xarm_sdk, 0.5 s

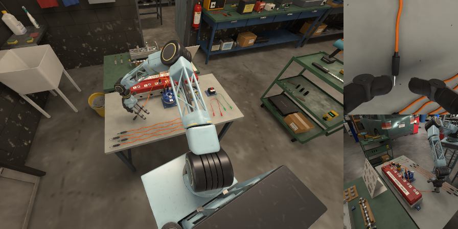R 749 149 77, -12 -3 -99, -76 -64 11, 21, tips 0 -24 158, 30 122 159, 0 21 160, -30 124 157. Base. Camera 6 170 973, 53 -27 -81, -45 -89 0
arm.set_servo_cartesian([749.2, 148.7, 77.4, 173.4, 3.0, -50.3])
arm.set_gripper_position(118)
arm.move_thumb(0.0, -23.5, 158.0)
arm.move_index(30.3, 122.1, 159.4)
arm.move_middle(0.0, 20.8, 160.0)
arm.move_ring(-30.3, 124.2, 157.2)
base.move(0.0, 0.0, 0.0)

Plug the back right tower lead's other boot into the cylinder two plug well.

arm.set_servo_cartesian([748.8, 147.7, 65.5, 173.8, 2.8, -50.5])
arm.set_gripper_position(120)
arm.move_thumb(0.0, -23.5, 158.1)
arm.move_index(30.3, 126.0, 155.4)
arm.move_middle(0.0, 21.3, 160.0)
arm.move_ring(-30.3, 123.8, 157.5)
